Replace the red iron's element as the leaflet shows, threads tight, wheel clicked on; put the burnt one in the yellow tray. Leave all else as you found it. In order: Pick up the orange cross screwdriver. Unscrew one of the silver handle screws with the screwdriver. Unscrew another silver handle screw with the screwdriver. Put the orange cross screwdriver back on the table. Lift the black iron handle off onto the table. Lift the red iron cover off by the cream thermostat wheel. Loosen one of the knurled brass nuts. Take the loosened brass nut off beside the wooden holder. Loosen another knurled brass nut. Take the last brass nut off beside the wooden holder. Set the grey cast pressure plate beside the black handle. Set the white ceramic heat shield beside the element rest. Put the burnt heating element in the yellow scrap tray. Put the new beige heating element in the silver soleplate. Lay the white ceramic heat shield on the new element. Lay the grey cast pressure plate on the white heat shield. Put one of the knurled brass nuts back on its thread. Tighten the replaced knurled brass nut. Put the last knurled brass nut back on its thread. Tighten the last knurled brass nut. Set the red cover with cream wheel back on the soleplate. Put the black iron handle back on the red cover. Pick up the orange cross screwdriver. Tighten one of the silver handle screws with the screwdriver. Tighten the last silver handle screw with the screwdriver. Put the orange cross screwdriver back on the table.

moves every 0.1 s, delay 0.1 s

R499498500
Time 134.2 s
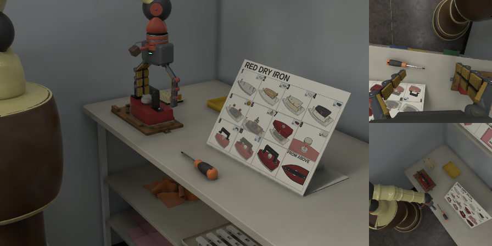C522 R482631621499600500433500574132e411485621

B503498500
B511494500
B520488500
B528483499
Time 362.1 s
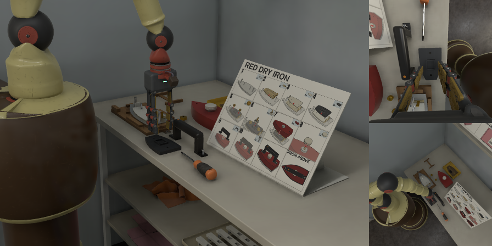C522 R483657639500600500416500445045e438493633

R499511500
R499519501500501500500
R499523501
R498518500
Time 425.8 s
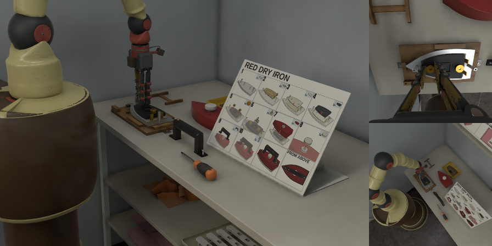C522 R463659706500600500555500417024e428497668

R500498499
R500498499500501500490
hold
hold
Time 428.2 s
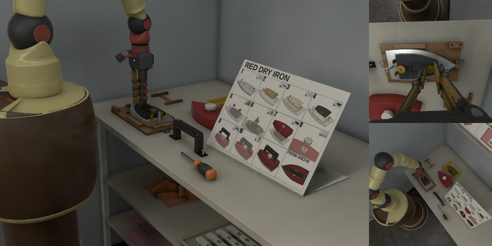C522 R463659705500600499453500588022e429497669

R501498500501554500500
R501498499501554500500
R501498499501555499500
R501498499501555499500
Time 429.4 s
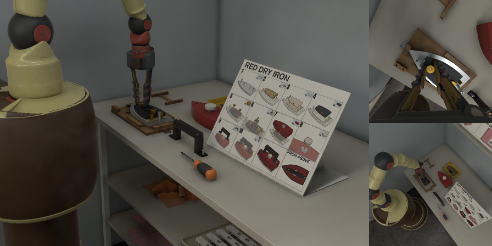C522 R463659706500600500593500463022e429498669

R500498498500449500500
R500499498500445500500
R500499498500445500500
R499499498499445500500
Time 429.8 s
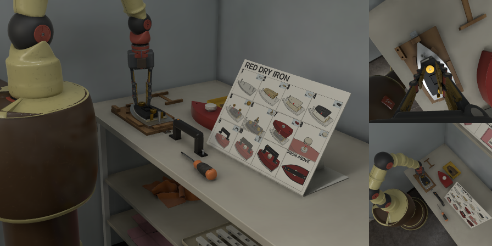C522 R463659706500600500594500535030e429497668

R499498499500445500500
R500498499500446500500
R500498498500446500500
R500499498500445500500
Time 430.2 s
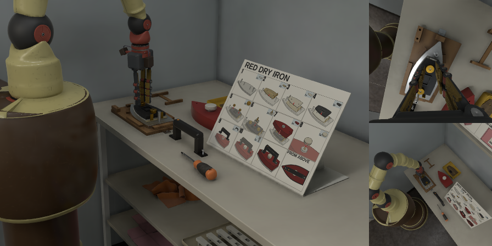C522 R463659706500600500547500588030e428497668

R500499499500445500500
R500499499500446500500
R500498499500446499500
R500498498500445499500
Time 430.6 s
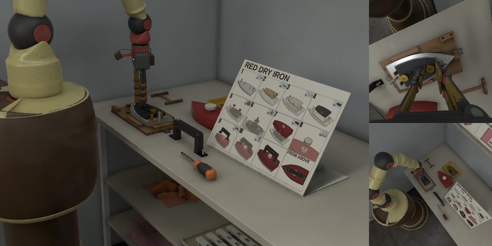C522 R463659706500600500467500594030e429497668

R500498499499445500500
R500499499499445500500
R500499499500445500500
R500499498500446500500
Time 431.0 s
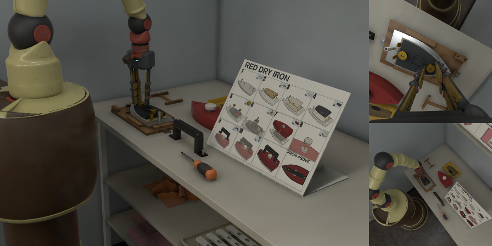C522 R463659706500600500408500539030e429497669

R500498498500446500500
R500498499500445500500
R500498499500445499500
R500499499500446499500
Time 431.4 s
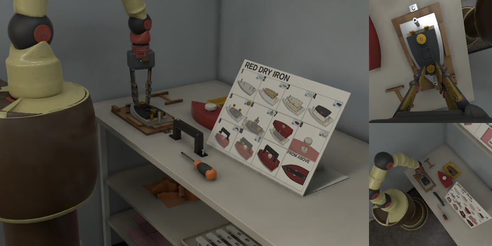C522 R463659705500600500409500459030e429497668

R499499499500446500500
R500499499500445500500
R500498499500445500500
R500498498500445500485
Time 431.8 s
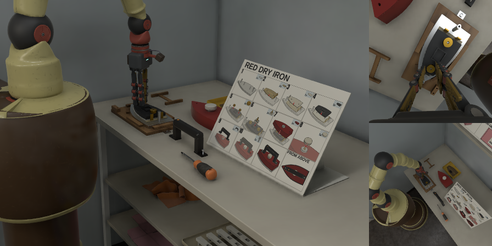C522 R463659706500600500469500405030e429497669

R500498498500446500500
R500499499500450499500
R500499499500468499500
hold
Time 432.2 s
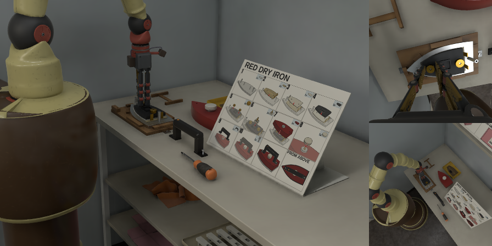C522 R463659706500600500546500411030e429497668

hold
hold
R500498498500500500500
hold
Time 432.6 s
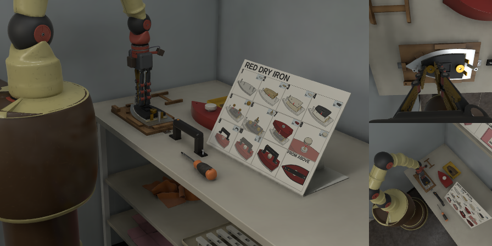C522 R463659706501600500555500416022e429497669

R500498498500500500490
hold
hold
R500498499500523500500
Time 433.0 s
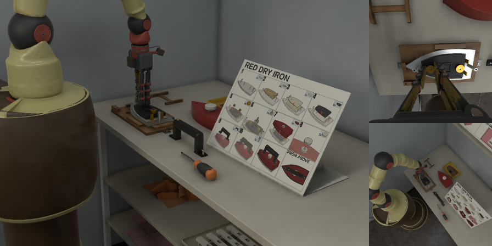C522 R463659706501600500555500417022e429497668

R500498499500546501500
R500498499501554501500
R499498499501555500500
R499498499501555500500
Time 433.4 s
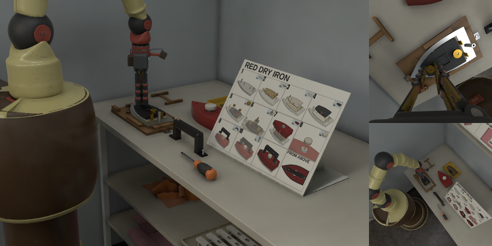C522 R463659705500600500494500400022e429497669

R499498499501554500500
R500498499501554500500
R500498499501555501500
R500498500501555501500
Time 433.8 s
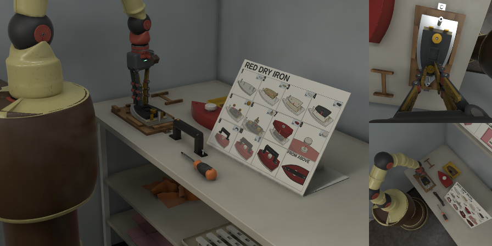C522 R463659705501600500422500437022e428497669

R500498500501555500500
R500498500501555500500
R500498500501555500500
R500498500501555500500
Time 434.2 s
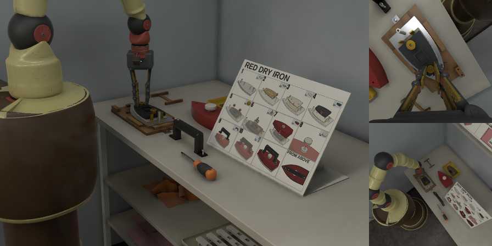C522 R463659705501600500401501515022e429497669

R500498500501555500500
R501498500501555500500
R501498500501556500500
R501498500501557500500
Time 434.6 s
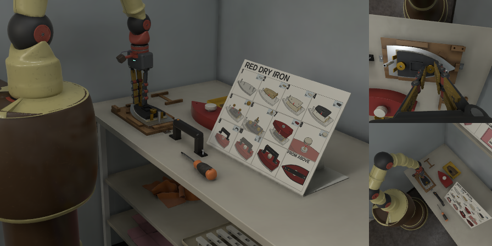C522 R463659705500600499452501588023e429497669

R500498499501556500500
R501498500501555500500
R501498500501556500500
R502498499501556500500
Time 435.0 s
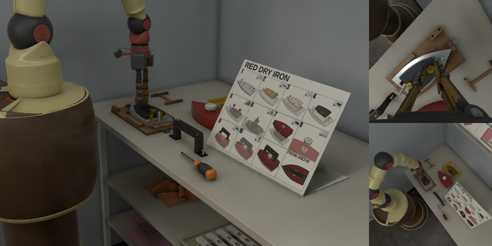C522 R463659705500600499522501598023e429498669

R501498500502556499500
R501498500501556499500
R502498499500556500500
R502498498501556500500
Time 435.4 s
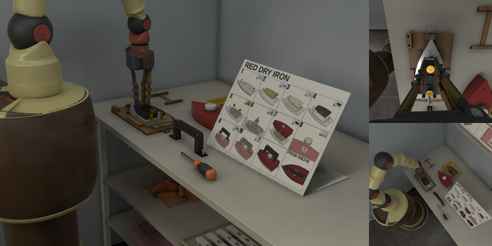C522 R463659705500600499587500550023e429498669

R501498500501556499500
R502498499500556499500
R501498498500552500500
R501498499501533499500
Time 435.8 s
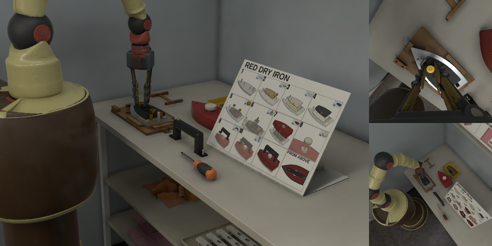C522 R463659705499600499595500470023e429498669

R502498499500512499500
hold
hold
R501498499501500499510
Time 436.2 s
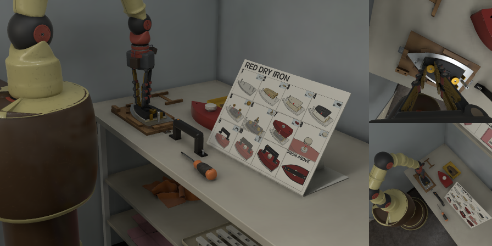C522 R463659705500600499588500452022e429498669

R501498499501500499509
hold
hold
hold
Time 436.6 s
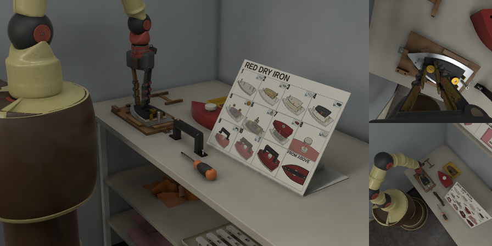C522 R463659706500600500588500452024e429498668

hold
hold
R500499499500500500500
R500499499
hold
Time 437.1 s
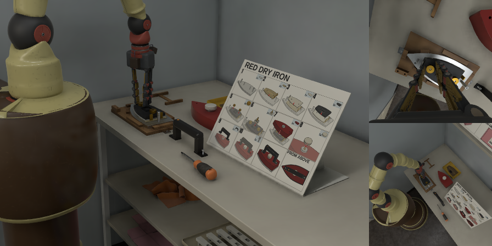C522 R463659706500600500588500452031e429497668

hold
R500491498500499500500
R500484498500497500525
R500480497500488500500
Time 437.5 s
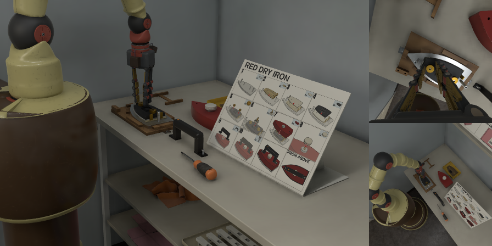C522 R463657706500600500588500453031e428497668

R500480496500477500500
R502486496500464500500
R503493496499454500500
R503498495499450500500
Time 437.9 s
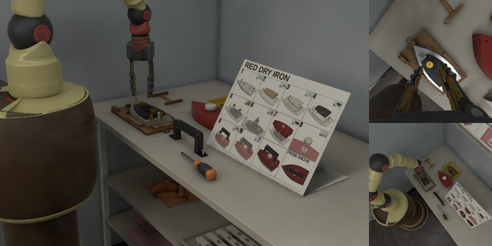C522 R464651704500600500600500494049e425492663

R502498495500449500500
R501498494500449500500
R502498494500449500500
R502498495499448500500
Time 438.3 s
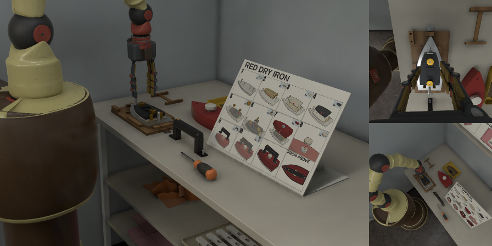C522 R465650703500600500576500565056e425492662

R502498495499448500500
R503499495500449500500
R503499494500449500500
R502498494500448500500
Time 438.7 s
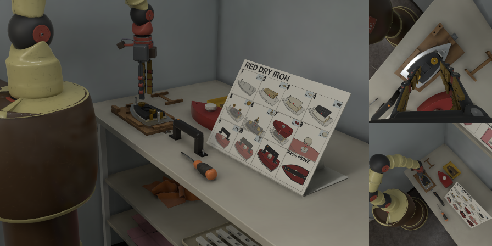C522 R466650701500600500508500600056e425492662

R502498495500448499500
R502498495500449499500
R502498495499449500500
R503498495499449500500
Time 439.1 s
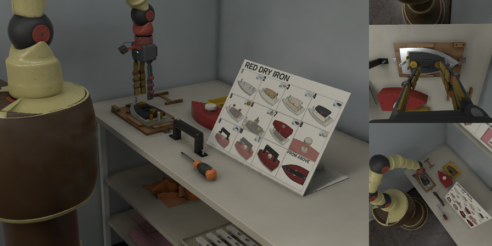C522 R467650699500600500435500576056e426492661

R503498495500449500500
R502498494500448500500
R502498494500449499500
R502498495500451499500
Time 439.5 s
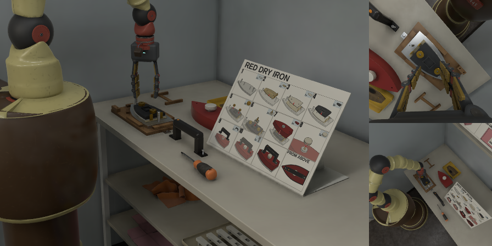C522 R468650697500600500400500508056e426491660

R502498496500455500500
R502499497500467500500
R501499497500480500500
R500498498500491500500
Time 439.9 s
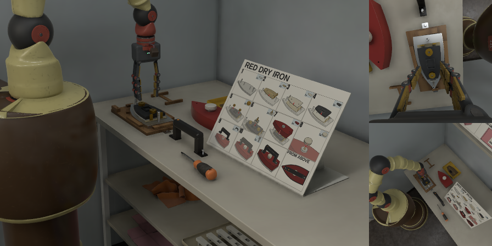C522 R469650696500600500412500452056e427491659

hold
hold
hold
R509499499
R520498499500499500500
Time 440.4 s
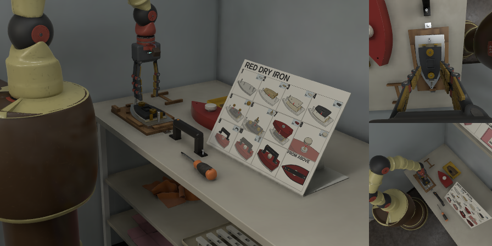C522 R469650696500600500414500448056e427491659

R535497499
R548497499
R556497499500500499500
R558496499500499499500
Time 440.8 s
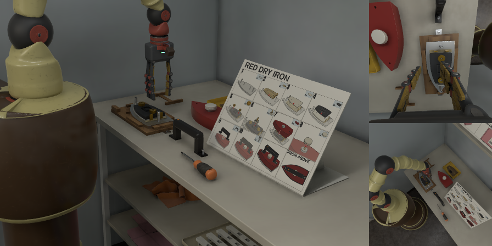C522 R483649696499600500415500448056e434494660

R559495499
R558496499500499499500
R556496499
R550496499
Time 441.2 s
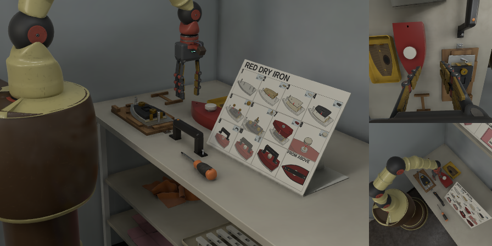C522 R509648696499600500416499446056e448501660

R536497499
R521498500
R508498500
R501497500
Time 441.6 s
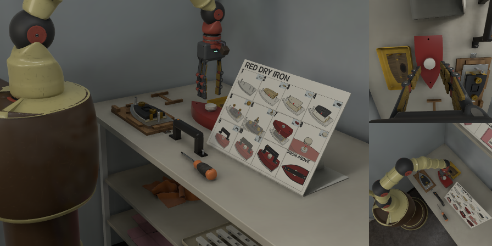C522 R526648696499600500416499446056e457506661

R498498500500499499500
hold
hold
hold
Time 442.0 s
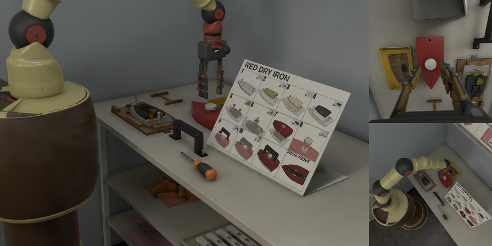C522 R526648696500600500416500445056e457506661

R499498499
hold
R498497499
hold
hold
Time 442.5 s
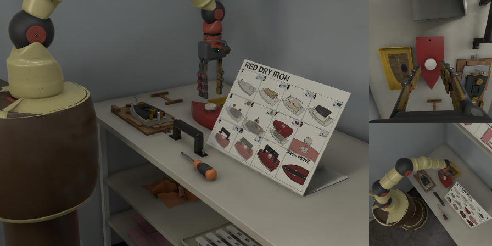C522 R526648696500600500416500445056e457506661

hold
R499505500
R499513500500501500500
R500521500
R500524500
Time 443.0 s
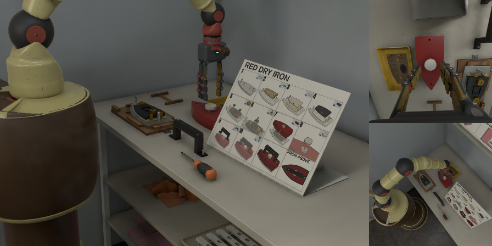C522 R526650696500600500416500446056e458508661

R499519499
R499510499
hold
R498499499
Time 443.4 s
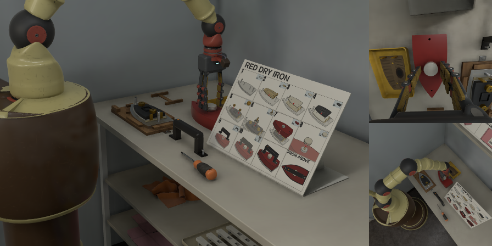C522 R526659696500600500416500446056e461513663

R499499500500500500460
R499499500500500500460
R499498500500500500460
hold
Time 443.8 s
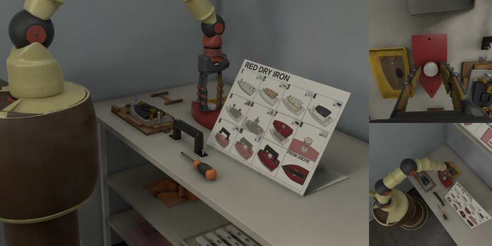C522 R526659696500600500416500446056e461513663

R499498499500500499460
R499498499500500499460
R499498500500500500460
hold
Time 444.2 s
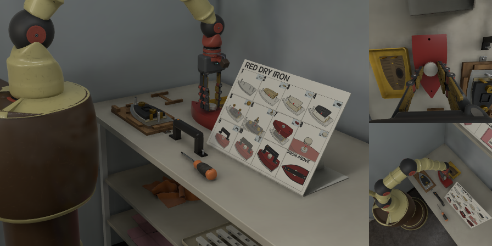C522 R526659696500600500416500446041e461513663

hold
hold
hold
hold
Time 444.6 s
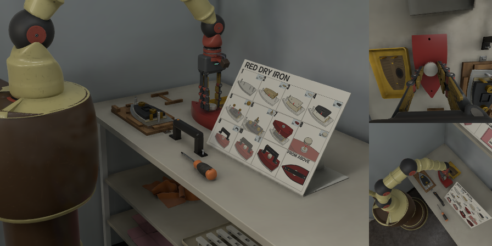C522 R526659696500600500416500446040e461513663

R499497499
R499494500
R498487500
R495480500
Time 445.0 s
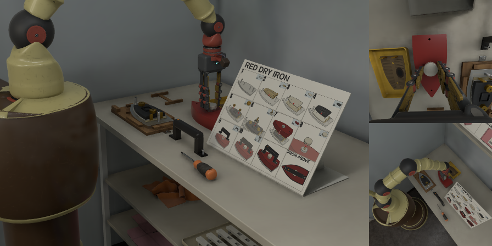C522 R526658696500600500416500446040e461512663

R484474499
R471470499500501500500
R457471500
R447475500
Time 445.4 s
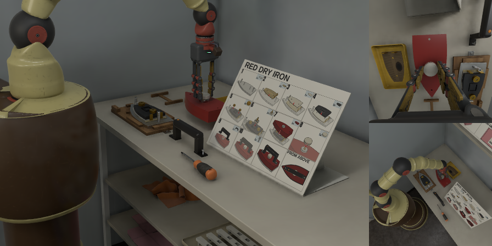C522 R518647696501600500415501447040e453504661

R443479499
R443480500
R443484499
R442490499500501502500
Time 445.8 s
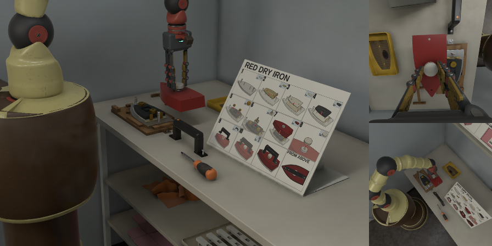C522 R493639696502600500415501447040e436492657

R445498499
R452504499
R467512499
R483517499
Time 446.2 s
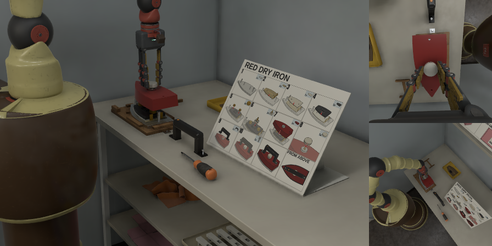C522 R471639696501600500415501448040e422487654

R494520499
R499519498
R500513498
R499507498
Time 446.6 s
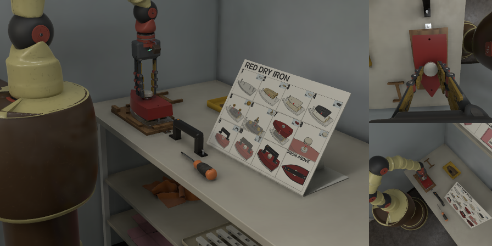C522 R469648696500600500415500448040e425490658

hold
hold
hold
hold
